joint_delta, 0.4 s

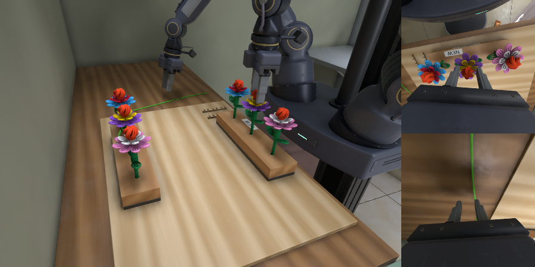R joints 21 29 -16 101 1 30 -47, 449 -428 58, 22 4 -97, -19 98 0, 30. L joints -44 26 1 115 -18 54 42, 309 -5 175, 0 0 -100, 26 96 0, 40. Torso joints 509. Base. Camera 681 511 432, -32 -79 -53, -93 37 2

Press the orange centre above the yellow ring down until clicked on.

L496479505484508537495500 B500500500
